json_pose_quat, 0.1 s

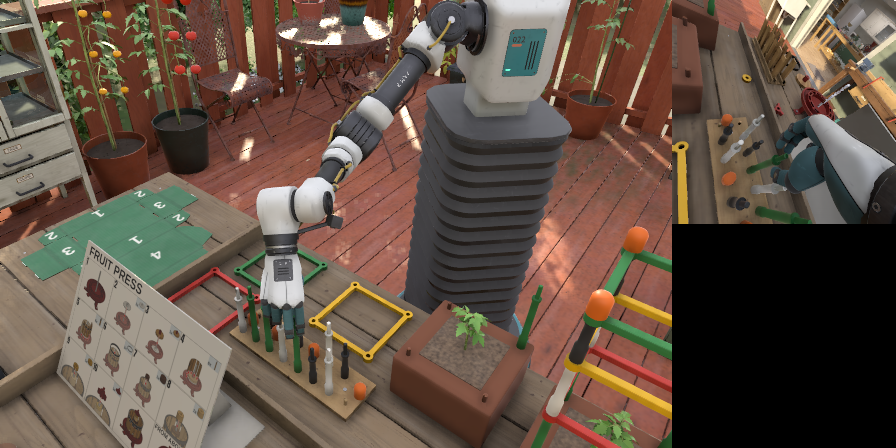R 533 -569 157, 1 1 -100, 100 -1 1, 28, tips 15 25 125, 24 68 125, 6 68 125, -10 40 66, -21 39 59. Base. Camera 1189 -558 869, -80 8 -59, 10 99 0
{"arm": {"position": [0.533, -0.569, 0.157], "rotation": [0.000, 0.709, 0.705, 0.004], "gripper": 0.028, "thumb": [0.015, 0.025, 0.125], "index": [0.024, 0.068, 0.125], "middle": [0.006, 0.068, 0.125], "ring": [-0.010, 0.040, 0.066], "little": [-0.021, 0.039, 0.059]}, "base": [0.000, 0.000, 0.000]}

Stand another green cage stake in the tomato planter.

{"arm": {"position": [0.533, -0.569, 0.136], "rotation": [0.002, 0.709, 0.705, 0.000], "thumb": [0.015, 0.025, 0.124]}}
